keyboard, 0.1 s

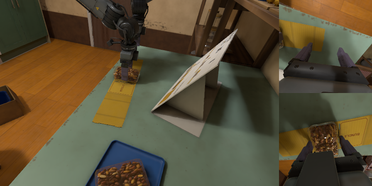R -27 404 650, 0 100 0, -17 0 -99, 91. L 9 360 869, 0 100 0, 16 0 99, 84. Base. Camera 432, 5 63 78, 100 -8 0

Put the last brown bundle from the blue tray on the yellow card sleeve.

R> x2
